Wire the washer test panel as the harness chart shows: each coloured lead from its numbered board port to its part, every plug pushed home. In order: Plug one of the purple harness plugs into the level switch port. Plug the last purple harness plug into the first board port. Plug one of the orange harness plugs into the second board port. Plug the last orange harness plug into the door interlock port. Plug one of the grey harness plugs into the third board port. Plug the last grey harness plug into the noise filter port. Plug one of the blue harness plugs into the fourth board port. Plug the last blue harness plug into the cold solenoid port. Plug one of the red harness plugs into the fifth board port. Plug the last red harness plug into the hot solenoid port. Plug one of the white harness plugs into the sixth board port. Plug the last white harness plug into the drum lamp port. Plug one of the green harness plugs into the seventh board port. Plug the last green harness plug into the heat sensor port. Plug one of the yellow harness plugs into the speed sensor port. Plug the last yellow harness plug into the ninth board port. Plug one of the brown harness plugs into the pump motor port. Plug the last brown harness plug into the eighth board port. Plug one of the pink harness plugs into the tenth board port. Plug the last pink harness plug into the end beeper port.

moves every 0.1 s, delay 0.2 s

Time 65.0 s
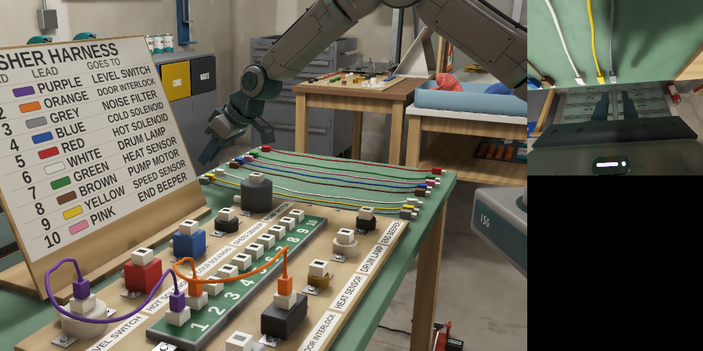C518 R465591560443578526458500409023e561493510

R497516502504501510500
R498516502504500508500
R499516500502500505500
R499514500
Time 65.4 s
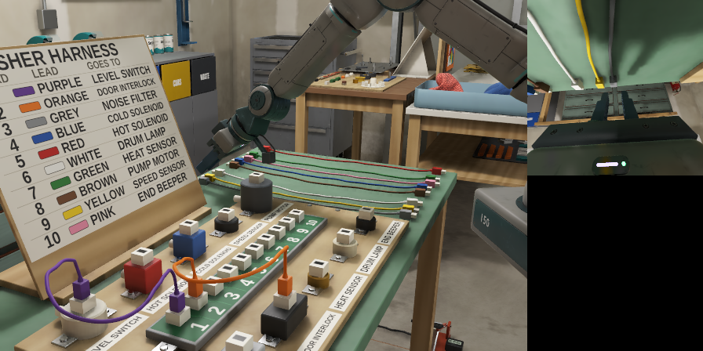C518 R463597560434568531457500410023e562497518

R500512500
R499509500
R500505500
hold
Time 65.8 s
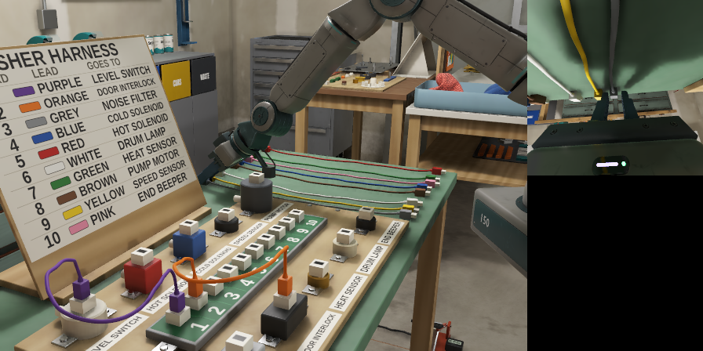C518 R463602560433567531457499410023e561500521

hold
R500500499500500500477
hold
hold
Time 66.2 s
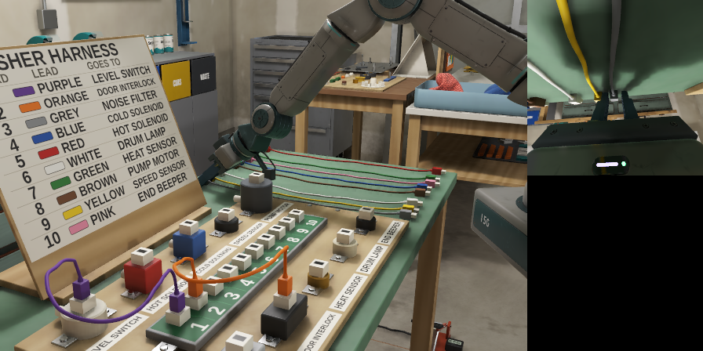C518 R463603560433567531457499410013e561501521

hold
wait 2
R500498500
R500495500
R500490500
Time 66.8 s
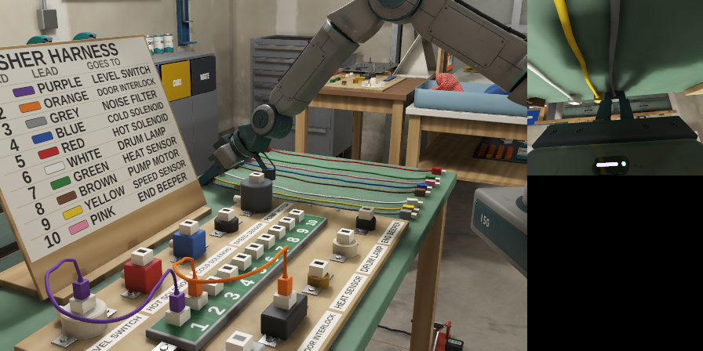C518 R463603560433567531457499410013e561500521

R501485499
R502478497499501499500
R503471495497503498500
R505466491495505497500
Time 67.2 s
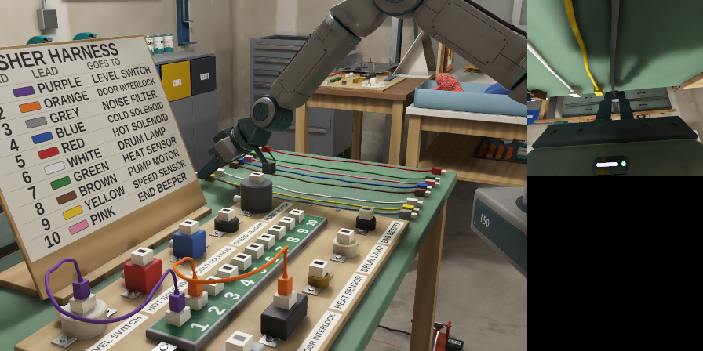C518 R463597559433567531457499410013e562496518

R507462486493506496500
R510459481491508495500
R512457478489510494500
R513455475487511494500
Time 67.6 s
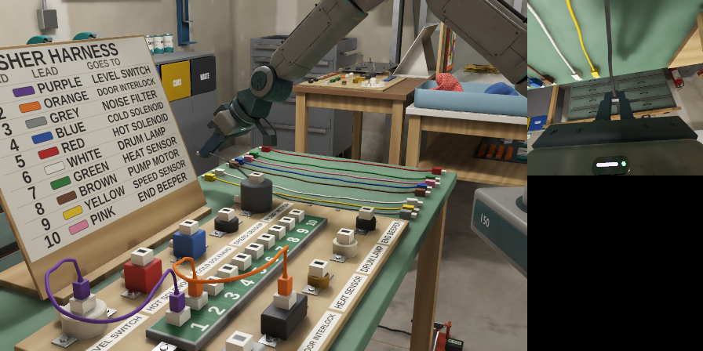C518 R467581554439574530449493414013e565486503

R513454473486512493500
R512457471486512492500
R510462467486512492500
R507469464486511493500
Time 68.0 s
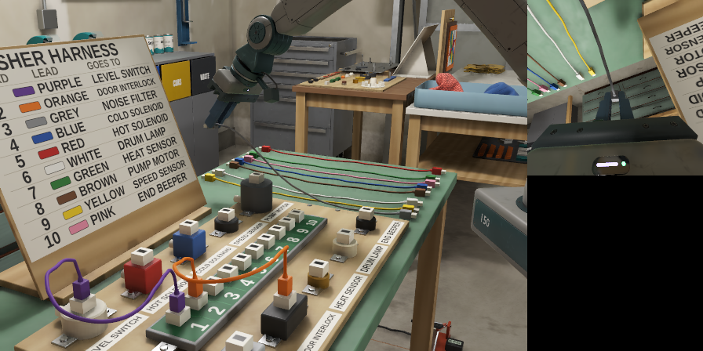C518 R472562543452584523434483427013e569478486

R503475461485511493500
R498483457484510493500
R494489453484510493500e493506488
R492494450484510493500e491508488
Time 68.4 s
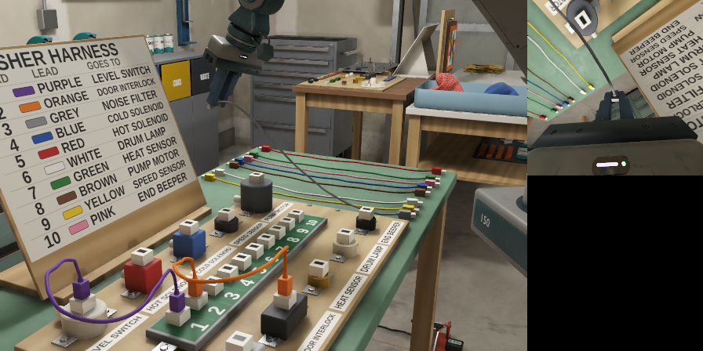C518 R474551526463592511421476443013e571476479

R491496449484510494500e490509491
R490497449484509494500
R490497448484509494500
R490497448484509494500
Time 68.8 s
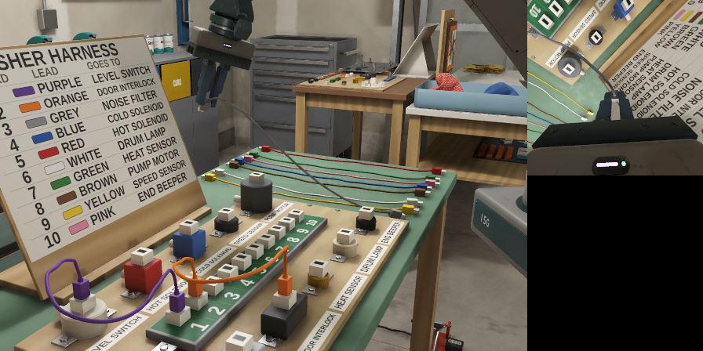C518 R471549505473596494412473461013e567479475

R491497449484510494500
R493499450484510495500
R496503449484510495500
R500508450484511495500
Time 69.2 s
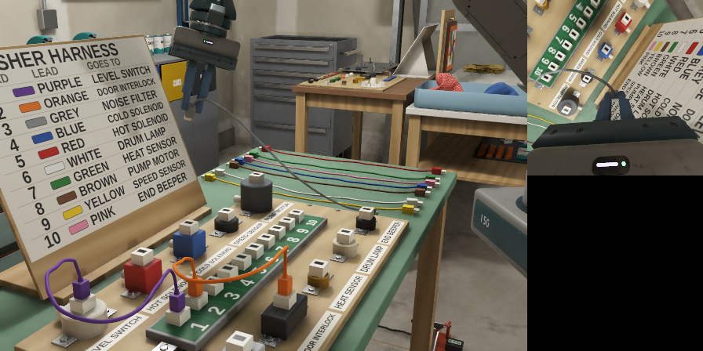C518 R467548483479595476405474481013e563483473

R504513451485512495500
R508518453486513496500
R512522452486513496500e509493484
R514525453487514496500
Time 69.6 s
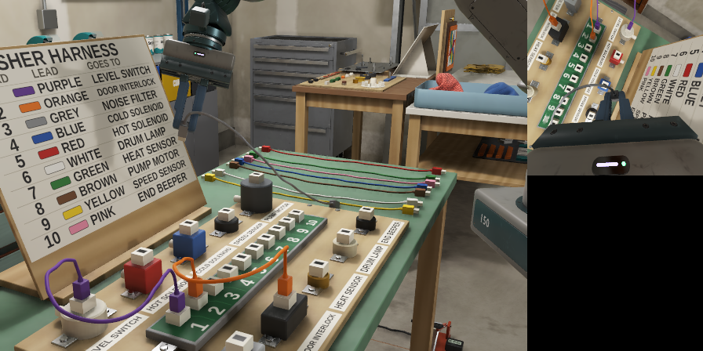C518 R468553462479589459402479503013e565483468

R514526454487514496500
R514526455487513496500
R513527456487513496500
R512528459488512496500
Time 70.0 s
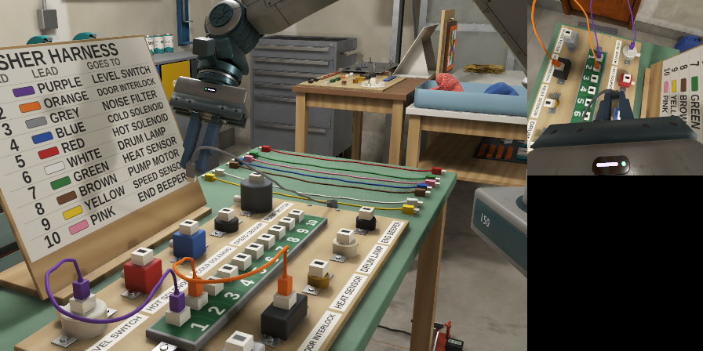C518 R474564442475581447404487526013e568480463

R511528465490511497500
R509526473492508497500
R506524480494506498500
R503520488497504499500
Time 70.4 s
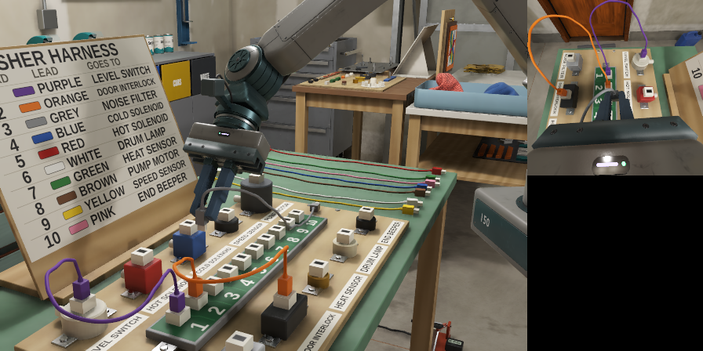C518 R479576427470574439409498542013e568481460

R502516494
R502511497499501500500
R501507499
R500503501
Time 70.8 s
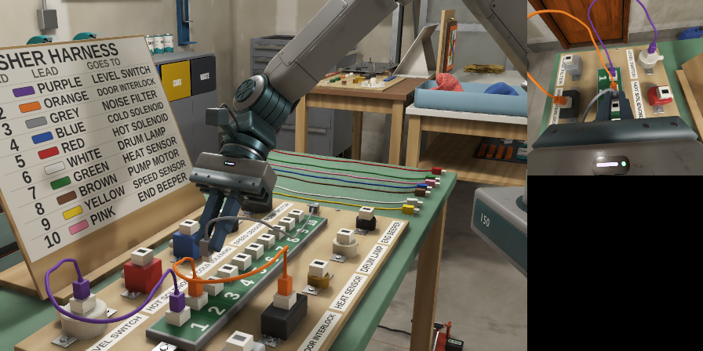C518 R480583423468572438411500545013e565484459

hold
hold
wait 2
R501503502501499499500
R503507503501498499500
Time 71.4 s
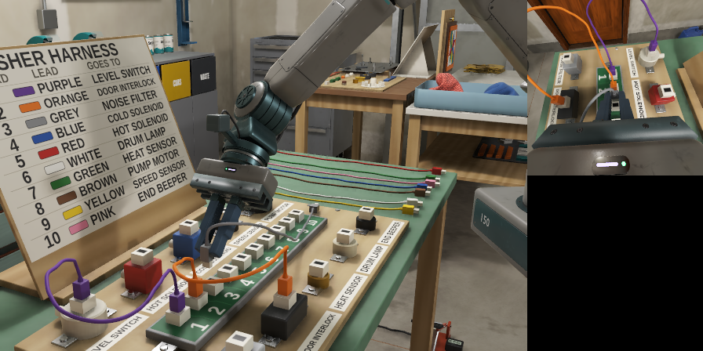C518 R480584423468572438411500546013e565484459

R504509504
R503509505e497504499
R502508503
R500507500
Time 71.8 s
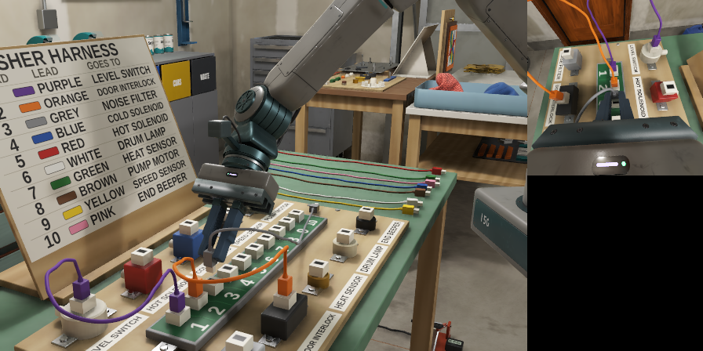C518 R481587425470573438410500544013e564485460

R500507499
R500506500
R500504500
hold
